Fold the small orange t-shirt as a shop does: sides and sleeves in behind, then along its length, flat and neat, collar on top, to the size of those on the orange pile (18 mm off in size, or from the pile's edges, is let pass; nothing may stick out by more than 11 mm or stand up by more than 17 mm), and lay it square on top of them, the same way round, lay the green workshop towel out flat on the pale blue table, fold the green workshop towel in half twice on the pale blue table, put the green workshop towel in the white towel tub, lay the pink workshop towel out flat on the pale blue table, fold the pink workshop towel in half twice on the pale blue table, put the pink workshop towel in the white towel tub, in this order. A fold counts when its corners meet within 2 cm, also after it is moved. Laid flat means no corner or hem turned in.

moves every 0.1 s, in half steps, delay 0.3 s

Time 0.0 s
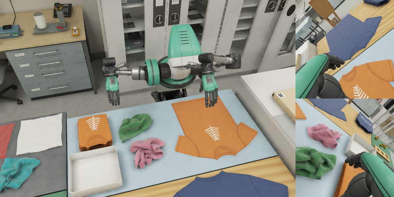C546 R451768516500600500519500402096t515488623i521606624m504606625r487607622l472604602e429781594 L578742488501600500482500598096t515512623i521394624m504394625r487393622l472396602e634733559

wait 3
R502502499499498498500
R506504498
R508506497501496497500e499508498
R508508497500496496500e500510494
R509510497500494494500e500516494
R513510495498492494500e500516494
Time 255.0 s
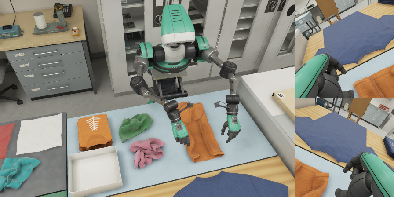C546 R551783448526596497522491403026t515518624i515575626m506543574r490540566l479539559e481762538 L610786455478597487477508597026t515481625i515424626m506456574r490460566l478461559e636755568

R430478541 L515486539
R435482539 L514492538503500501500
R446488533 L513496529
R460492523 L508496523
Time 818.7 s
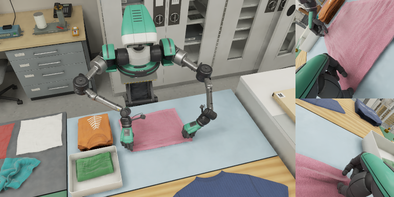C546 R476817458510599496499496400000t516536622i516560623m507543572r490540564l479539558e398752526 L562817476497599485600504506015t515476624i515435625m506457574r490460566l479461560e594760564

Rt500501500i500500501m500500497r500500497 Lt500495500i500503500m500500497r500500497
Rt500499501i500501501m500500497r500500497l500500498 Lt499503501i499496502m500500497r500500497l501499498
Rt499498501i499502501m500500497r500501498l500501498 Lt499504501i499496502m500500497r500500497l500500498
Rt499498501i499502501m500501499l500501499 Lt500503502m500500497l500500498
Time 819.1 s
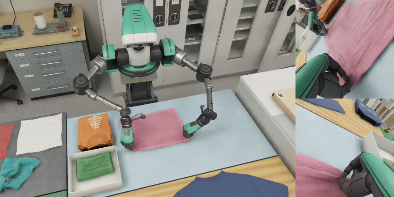C546 R476817458510599496499496400000t516539622i516557623m507543568r490540560l479539555e398752526 L562817476497599485600504506000t516461621i517448621m506457570r490460562l479461556e594760564

Rm500501501r499501501l500501500 Lt500502501i499498501r499499499l500499498
Ri500502501m500500503r499501502l500500502 Lt500502501i499498501m500499500r499498500l500499500
Rt500499501r500500503 Lm500500501r500499501l500500501
R500498500i500502500 L501498502t500502501i500498501m500500502
R501494497t500495501i499504500m499500502r500500502l500500502 L503494501t500504501i499495501m500501503r500500502l500500502
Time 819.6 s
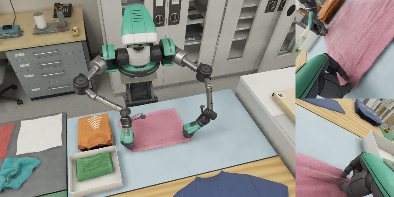C546 R476817458510599496499496400000t515536623i516559625m507544566r490541559l479540554e398752526 L562817476497599485600504506000t515465623i516444624m506457567r490460559l479460554e594760564

R500486496t500492501i499506501m500499504r500499503l500500503 L503488501t500506501i499492501m500500505r500501505l500500503
R502480495t500490500i499508500m500499504r500499503 L502482499499502498500t500508501i499490501m500500505
R501474497502500499500i500506500m500500503r500500502l500500502 L503478501t500506500m500500502r500501503
R502472499i500503500r500500502 L501474502m500500502r500500502l500500501
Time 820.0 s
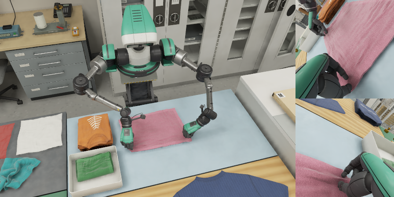C546 R476816457510599496499496400005t515533624i516562625m506544570r490541562l478540556e398752526 L562816477497599485600504506005t515468624i516440625m506457570r490459561l478460556e594760564

R500470500t500498500i500502500m500501501l500499501 L501472502t500502500i500498500
R501470502m500500501e500482500 L500470500
R500470500l501499501 L500470500l501501502
R500468500 L500468500e503482501
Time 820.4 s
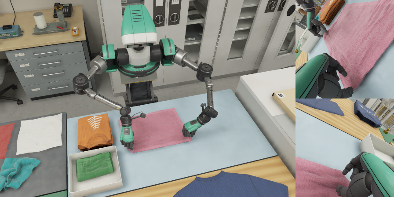C546 R476811457510599497498497400016t515525624i515569625m506543573r490540565l478540559e398750526 L563812477498599485600503505016t515475624i515431626m506457574r490460566l478460558e594758564

R500470500t500499500 L501470502l500501501
R500472500 L500470500
R498478501 L500476500
R498482501 L500480500
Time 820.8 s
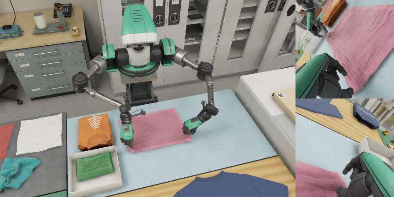C546 R476805457510599496499497400017t515524624i515570625m507543574r490540566l479539560e397747526 L563806477498599485600503505017t515476625i515430626m506457575r490460566l479461560e595755564

R500488500 L500488500
R500494500
hold
hold
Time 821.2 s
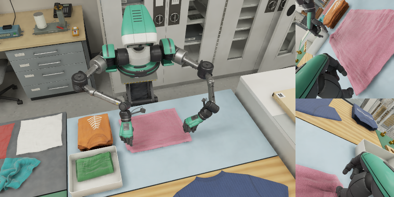C546 R476801457510599497498497400018t515524624i515570625m507543574r490540566l479539560e397746526 L563801477498599485600503505018t515476625i515430626m506457575r490460566l478461560e595754564

R498500501498494501500
R496500501499488503500
R494500500499482503500
R494500500496476501500
R493500498494472502500
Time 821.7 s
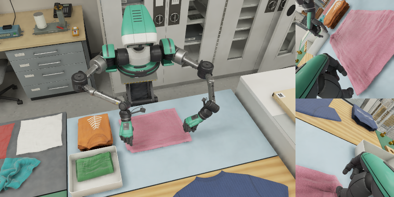C546 R476801457510599496501496400018t515524624i515570625m507543574r490540566l479539560e396746527 L563801476498599485600503505018t515476625i515430626m506457575r490460566l478461560e595754564

R491500499494468502500e479498512
R491500499496468501500
R489502500496466501500
R489502500494466502500
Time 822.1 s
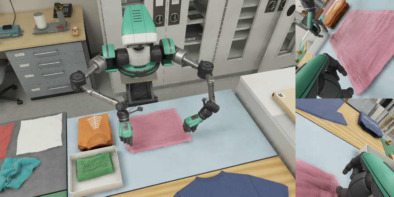C546 R474801456509600495518494402018t515524624i515570625m507543574r490540566l479539560e393746528 L563801476498599485600503505018t515476625i515430626m506457575r490460566l478461560e595754564

R489502500494466502500
R492500501494468502500
R489502500497468503500
R489500500497468503500
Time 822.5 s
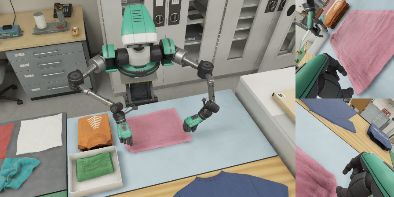C546 R472801456508599494540491409018t515524624i515570625m507543574r490540566l479539560e389747531 L563801476498599485600503505018t515476625i515430626m506457575r490460566l478461560e595754564

R491500499494466502500
R491500499494466502500e493502505
R489502500494466502500e495502504
R489502500496466501500
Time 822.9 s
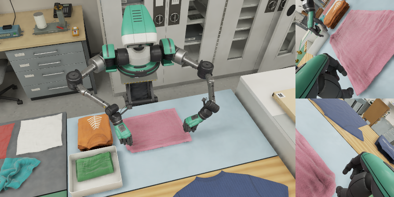C546 R471802456507600494560490420018t515524624i515570625m507543574r490540566l479539560e387748532 L563801476498599485600503505018t515476625i515430626m506457575r490460566l478461560e595754564

R490502502494466502500
R490502502495466504500
R491500499495468504500
R491500499497468503500
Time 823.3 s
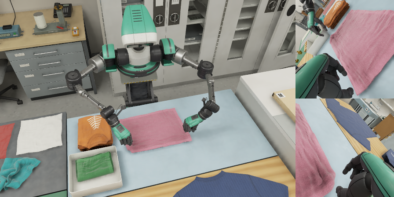C546 R469802456508599492577489437018t515524624i515570625m507543574r490540566l479539560e386749533 L563801476498599485600503505018t515476625i515430626m506457575r490460566l478461560e595753564

R491502499494466502500
R490502502494466502500
R489502500494466502500
R491500499497470503500
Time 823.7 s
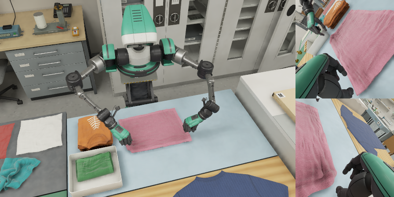C546 R467803456507599491589489456018t515524624i515570625m507543574r490540566l479539560e387752532 L563801476498599485600503505018t515476625i515430626m506457575r490460566l478461560e595753564

R491500499497472503500
R494500500497478503500 L501500502
R496500500498484501500
hold
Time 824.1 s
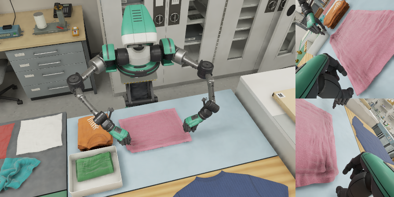C546 R465803455508599489597490477018t515524624i515570625m507543574r490540566l479539560e389755531 L563801476498599485600503505018t515476625i515430626m506457575r490460566l478461560e595753564

R498500501500496500500
hold
hold
hold
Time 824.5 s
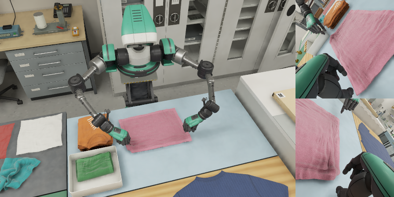C546 R464803455509599489599490487018t515524624i515570625m507543574r490540566l479539560e390755530 L563801477498599485600503505018t515476625i515430626m506457575r490460566l478461560e595753564

L497498510502498499500
L492498520
L486498533503496501500
L481500541504496500500
L479500548506494500500
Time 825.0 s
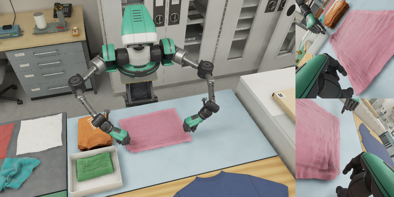C546 R464803455508599489599490487018t515524624i515570625m507543574r490540566l479539560e390755530 L562801478498599485600503506018t515476625i515430626m506457575r490460566l478461560e596753566

L476500551506494500500
L477500553506494500500e525492540
Re498492501 L477498553506494500500e523490540
L477498553506494500500
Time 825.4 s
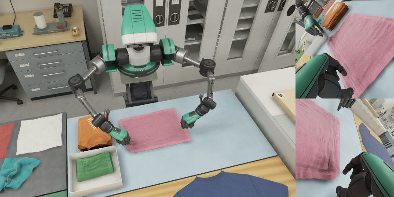C546 R464803455508599489599490487018t515524624i515570625m507543574r490540566l479539560e390755530 L559801486499599488600502509018t515476625i515430626m506457575r490460566l478461560e601754573

L476498551504494500500
R501500502 L475502554506494500500
L476502551506492500500
L476502551506492500500
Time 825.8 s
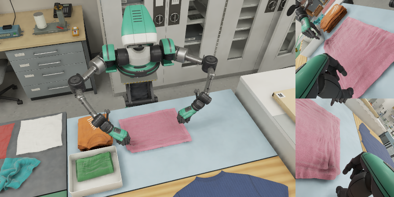C546 R464803455509599489599490487018t515524624i515570625m507543574r490540566l479539560e390754530 L554801497500600492599501514018t515476625i515430626m506457575r490460566l478461560e605752581

L476500551507494502500
L476500551507494502500
L474502552507494502500
L473508555505494502500
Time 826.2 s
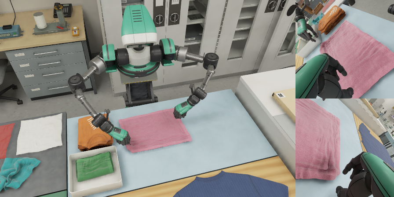C546 R464803455508599489599490487018t515524624i515570625m507543574r490540566l479539560e390754530 L549801507500600496598500519018t515476625i515430626m506457575r490460566l478461560e608752588

L470514558505496502500
L471520560506496504500
L471524555504496505500
L477530547504494505500
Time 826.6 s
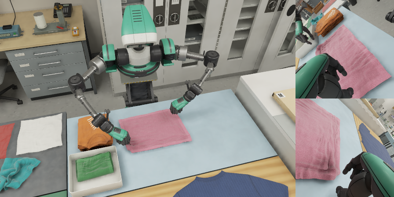C546 R464803455508599489599490487018t515524624i515570625m507543574r490540566l479539560e390754530 L544802518499600499597501523018t515476625i515430626m506457575r490460566l478461560e610752595

L482532537506494504500
L489536521
L495536508e500500500
L499534503
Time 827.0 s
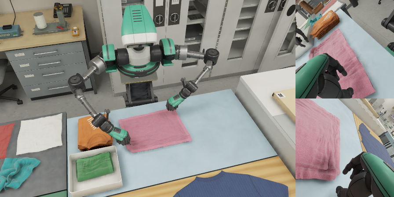C546 R464803455508599489599490487018t515524624i515570625m507543574r490540566l479539560e390754530 L539808529497600502596503526018t515476625i515430626m506457575r490460566l478461560e611753601

L500524500
L501516502
hold
hold
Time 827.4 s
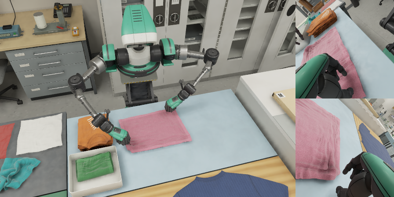C546 R464803455508599489599490487018t515524624i515570625m507543574r490540566l479539560e390754530 L538814531496600504596503527018t515476625i515430626m506457575r490460566l478461560e611754600

hold
L500500500
hold
L500502500
hold
L500502500
hold
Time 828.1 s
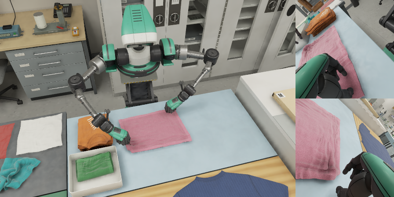C546 R464803455508599489599490487018t515524624i515570625m507543574r490540566l479539560e390754530 L538816531496600504596503527017t515476625i515430626m506457575r490460566l478461560e611754601

hold
hold
L500502500
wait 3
Lt501499499 B499503500
B495513500
L501500502 B491526500
Lt500501500 B488535500
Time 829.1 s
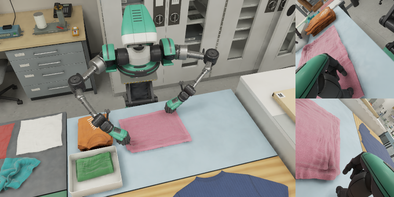C546 R464803455508599489599490487018t515524624i515570625m507543574r490540566l479539560e390754530 L538816531496600504596503527017t515476625i515430626m506457575r490460566l478461560e611754600

Li500501499 B488536500
B490529500
Lt500502501 B494516500
Lt500500501i500502500
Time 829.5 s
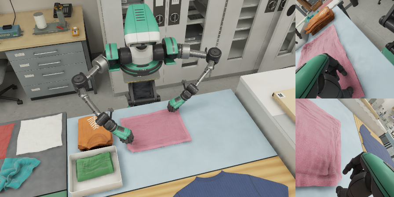C546 R474803461509599489599490487018t515524624i515570625m507543574r490540566l479539560e401754536 L547816536496600504596503527016t515474624i515430626m506457575r490460566l478461560e622754607

Lt500494499i500507499m500500498r500499498l501500498
Lt501487497i501513497m500500497r500500497
Lt501490498i501509498m500500497r500500497l501499497
Lt500497500i500502500m500500497r500500497
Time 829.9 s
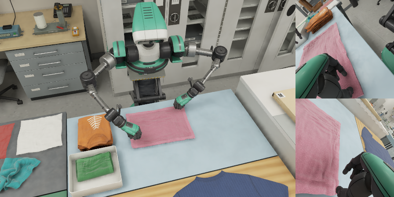C546 R479803464508599489599490487018t515524624i515570625m507543574r490540566l479539560e405754539 L553816539495600504596503527016t515475624i515432625m506457575r490460566l478461560e626754609

Lt500502501m500500497r500500497l500500498
Lt499503501i499498501m500500497r500500497l500500498
Lm500500497r500499498
Li500498501m500500499l500499499
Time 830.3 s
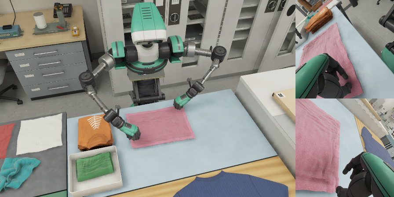C546 R479803464508599489599490487018t515524624i515570625m507543574r490540566l479539560e405754539 L553816539495600504596503527001t516465623i516441623m506457570r490460562l479460556e626754609

Lt500502501m500500501r499499501l500500501
L500494500m500500502r499500502
L500482500501500497500m500500503r500500502l500501502
L498468501500502496500t500501500i500499500r500500502
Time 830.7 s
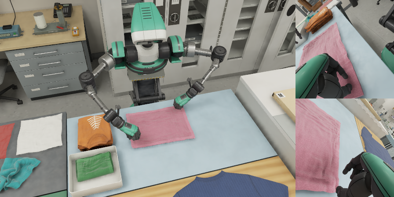C546 R479803464508599489599490487018t515524624i515570625m507543574r490540566l479539560e405754539 L553816539496600504596503527005t515467623i516439624m507457568r491459560l479460554e626754609

L496458500500502496500t499503500i499497500m500500502r500500502l500500502
L486454497t500505500i499495500m500500502r500500502
L469452490499500498500t500505501i499495501m500500502r500500502l500500502
L448454485t500503500m500500502r500500502
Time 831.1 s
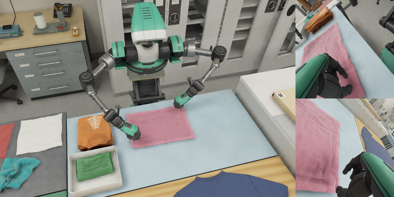C546 R479803464508599489599490487018t515524624i515570625m507543574r490540566l479539560e405754539 L553812539497600504596501527007t515469624i516438625m507457571r490459563l478461557e626753609

L428458479i500498500m500500502l501500501
L419468477r500501501l501500501
L416478475497500499500e474490422
L419486477e470488426
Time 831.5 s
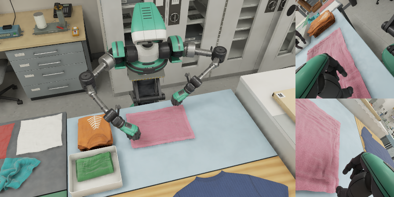C546 R479803464508599489599490487018t515524624i515570625m507543574r490540566l479539560e405754539 L546803537499600504596500527015t515474624i515432626m507457573r490459565l478461559e624752601

L424492479
L427496482498500501500
L428500484t501495499i501505499m500500499r500500499l500500499
L427500482t500499500i500500501m499500500r500499500l500501500
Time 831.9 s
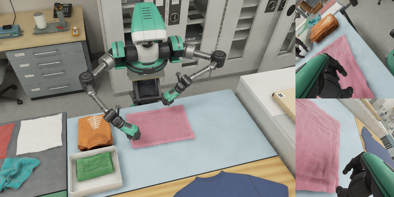C546 R479803464508599489599490487018t515524624i515570625m507543574r490540566l479539560e405754539 L529799532500600503596499526015t515474624i515432625m507457574r490460566l479461560e618750585

L427502482498500501500t500495499i500505499m500500499r500500499l500500499
L427500482t500502500i500499500m500500501r500500501l500500501e454492445
L427502482t500502501i500499500e450490446
L427502482497500499500
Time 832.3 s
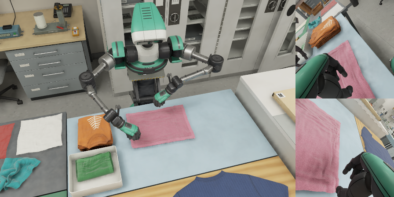C546 R479803464508599489599490487018t515524624i515570625m507543574r490540566l479539560e405754539 L515799529500600503596500526012t515472624i516433625m506457574r490460566l479461559e610751573

L425504483
L425502483i499500500
L425504483498500501500
L424506483496502501500t500499500e437498461
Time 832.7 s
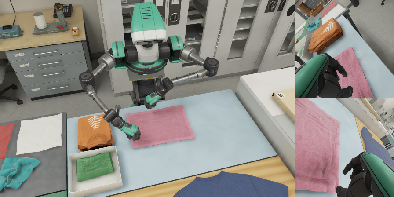C546 R479803464508599489599490487018t515524624i515570625m507543574r490540566l479539560e405754539 L500800525500600502597499526014t515474624i516433625m506457575r490460566l478461560e599749562

L423508482e433496463
L424508483i500501500
L431510485
L439508486
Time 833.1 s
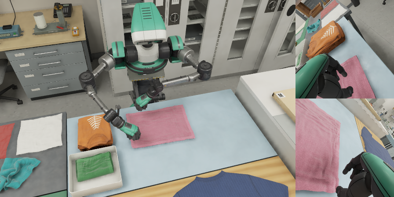C546 R479803464508599489599490487018t515524624i515570625m507543574r490540566l479539560e405754539 L485801522500600501597500525013t515473625i515433625m506457575r490460566l478461560e586749554

L453506489
L468504495498500501500
L484502497
L496500500
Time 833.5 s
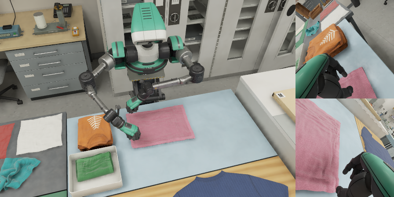C546 R479803464508599489599490487018t515524624i515570625m507543574r490540566l479539560e405754539 L471803518500600501597500525013t515473625i515433625m506457575r490460566l478461560e574750549

hold
hold
R498502501500496500500 L497502503
R496506500497492499500t500504500i500498500l500500499 L493506505499502498500
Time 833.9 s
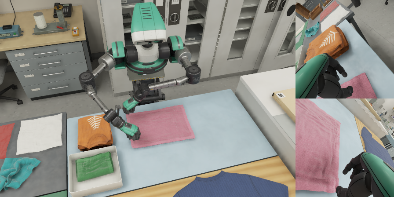C546 R479803464508599489599490487018t515524624i515570625m507543574r490540566l479539560e405754539 L468803518500600500597500525013t515473625i515433625m506457575r490460566l478461560e572751549

R492510496497486499500t500501500i500499500l500500499 L488510509
R490514495496480500500t500503500i500498500 L486514509499504498500
R490518497496476500500t501507499i501493499m500500498r500501498l500501499 L485520512499504498500
R492524496496474500500t500502500i500497500m499500500r500501500l500500501 L487524511501506497500t500499500
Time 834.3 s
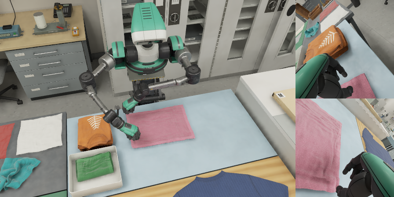C546 R478804464509599489599490492016t515526624i515569625m507543574r490540566l479539559e405755538 L467804519501600500597499524013t515473625i515433625m506457575r490460566l478461560e571751548

R495526498496474500500t500502500i500498500l500500501 L490526508501506497500
R496530500496476500500t499498501i499501501m500500501r500500501 L495528504e491506499
R498528501497484499500t500503499i500497499 L497530503499502498500
R498528501t500499500i499500500 L499528503
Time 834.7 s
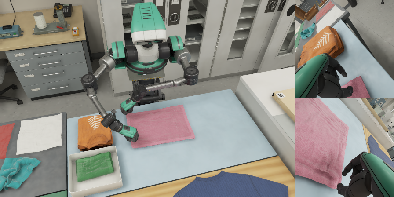C546 R477809463512599488599489510010t515529624i516565625m506543574r490541566l479539560e409758536 L465809521502600500598498521012t515472625i515433625m506457575r490460566l478461560e568753548

R500524500 L501524502
R500518500 L502518499
R500510500
L500504500
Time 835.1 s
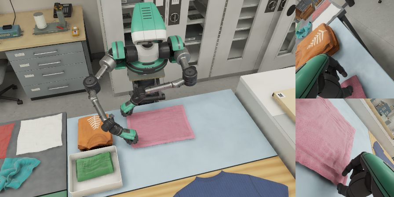C546 R476814463513598488598489517010t515529624i515565625m506543574r490541566l479539560e411761536 L464814521503600500598497520012t515472625i515433625m506457575r490460566l478461560e567754548

hold
hold
hold
R502500499498500505500 L500502500501502502500
R502502499497500510500 L500502500500502504500
